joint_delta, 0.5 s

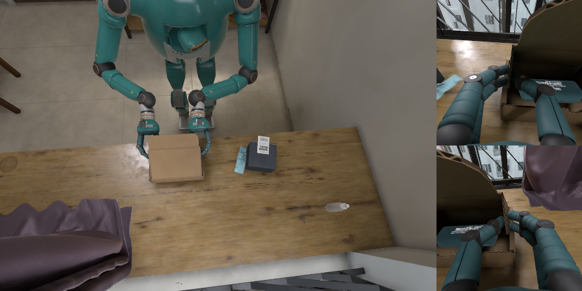R joints 29 34 -31 115 -29 -54 154, 581 -184 464, 98 1 -22, 0 -100 -1, 1, tips 0 -13 146, 12 5 144, -12 6 146. L joints 43 16 -46 102 -41 -68 158, 583 26 462, 98 1 -22, 1 -100 1, 0, tips 0 8 145, 12 -6 145, -12 -8 145. Torso joints 438. Base. Camera 866 31 1354, -32 7 -94, 9 99 5

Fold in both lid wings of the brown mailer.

R500502500497502502498516t500494499i500510502m500509501 L500502500499505498496500t500487494i500511495m500504498
